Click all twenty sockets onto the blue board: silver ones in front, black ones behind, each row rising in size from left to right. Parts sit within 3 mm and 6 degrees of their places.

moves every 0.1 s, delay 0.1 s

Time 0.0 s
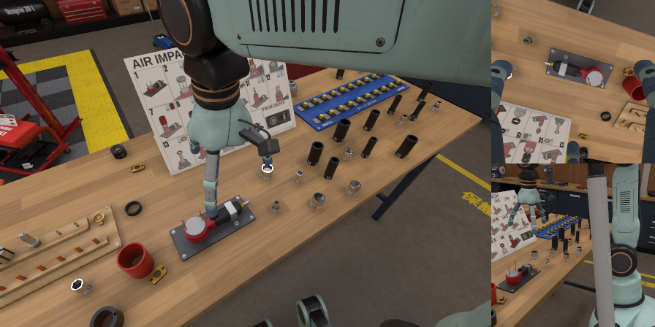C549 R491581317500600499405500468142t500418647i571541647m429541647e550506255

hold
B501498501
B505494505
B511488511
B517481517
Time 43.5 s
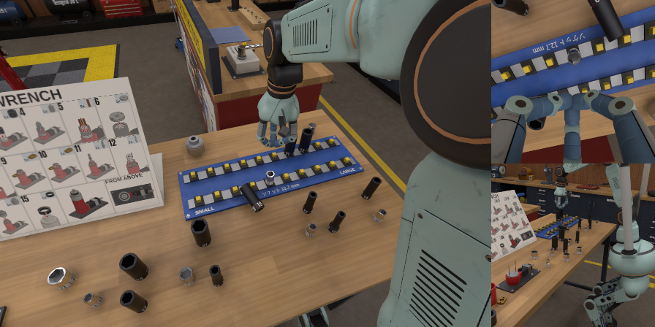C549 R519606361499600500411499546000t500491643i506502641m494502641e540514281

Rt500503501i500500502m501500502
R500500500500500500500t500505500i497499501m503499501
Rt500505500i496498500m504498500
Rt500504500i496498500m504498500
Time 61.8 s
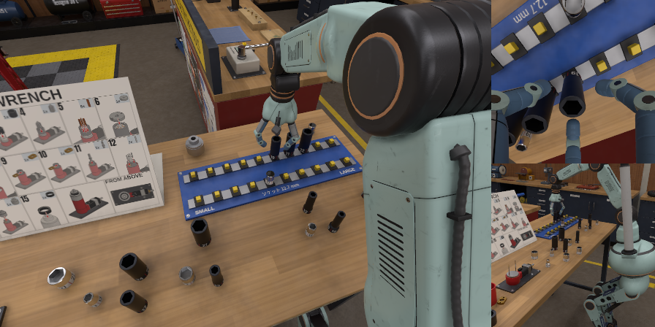C549 R523620377500600500425500566059t500463646i533519647m468518646e538524298

R496481496
R487477487
R478481477499499500500
R470491468
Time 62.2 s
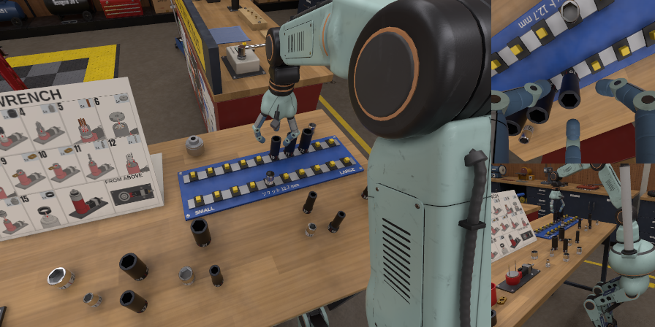C549 R520613375500600500425500566059t500462646i533519647m468518646e538522294

R465499464500499500500
R464503463500498501500
R464504463
R465504463499499500500
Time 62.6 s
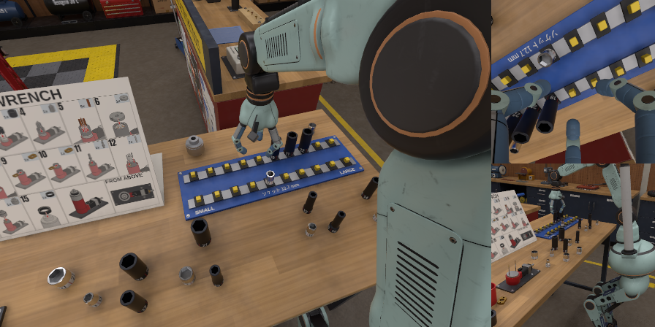C549 R506611360500600500424500565059t500462646i533519647m468518646e536517284

R464503463499498500500
R464503463
R464503464500499501500
R464504463500498501500
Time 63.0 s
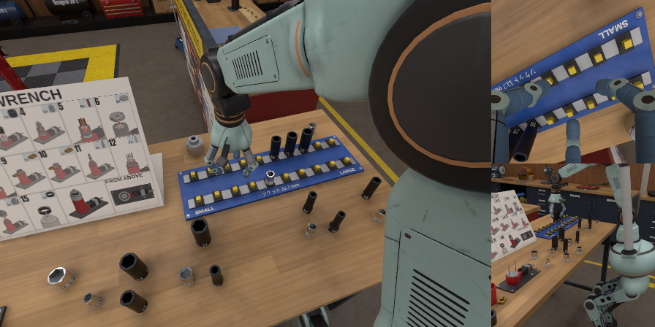C549 R491613344501600500422501563059t500462646i533519647m468518646e534514278

R465504464
R465503464499499501500
R465503463499499501500
R464504463499498500500
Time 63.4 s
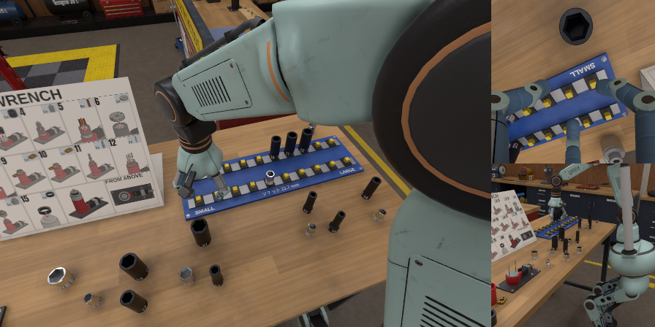C549 R475614328500600501421500561059t500462646i533519647m468518646e531513274

R464504463499498500500
R464504464
R465504464499499501500
R465503463
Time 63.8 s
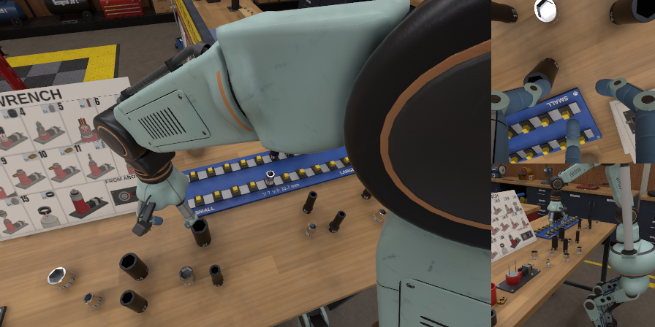C549 R459616312501600500420501560059t500462646i533519647m468518646e526514272

R466503464499499501500
R469503468
R474503474
R481502482
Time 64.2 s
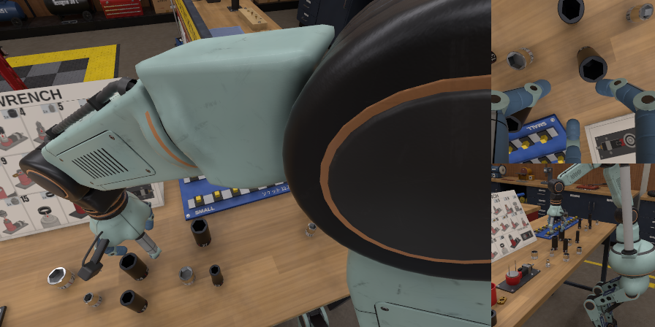C549 R445617297501600500419500559059t500462646i533519647m468518646e518516270

R488501488
hold
R499500499
hold
